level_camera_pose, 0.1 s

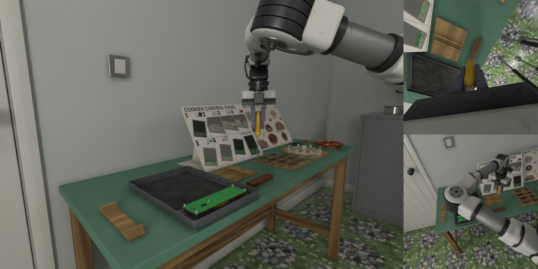R 197 97 783, 1 100 0, 98 -1 -20, 19. Base. Camera 299, 0 16 99, 100 2 0
R549524446501600500598499480019 B500500500

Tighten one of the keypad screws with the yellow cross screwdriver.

R542524438501600500596500526009
